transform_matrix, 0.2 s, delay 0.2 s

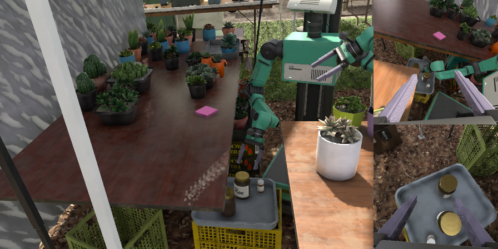R 474 -170 519, 56 -10 -82, -18 -98 0, 80. L 333 82 956, 20 -78 -59, -83 -46 32, 80. Camera 1686 333 1443, -73 -50 -47, -52 85 -10
right matrix: 0.810 -0.181 0.558 0.474 -0.150 -0.983 -0.102 -0.170 0.568 -0.001 -0.823 0.519; gripper: 0.080
left matrix: 0.524 -0.828 0.200 0.333 -0.424 -0.457 -0.782 0.082 0.739 0.325 -0.590 0.956; gripper: 0.080

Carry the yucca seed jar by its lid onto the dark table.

right matrix: 0.792 -0.197 0.578 0.517 -0.161 -0.980 -0.113 -0.217 0.589 -0.004 -0.808 0.459
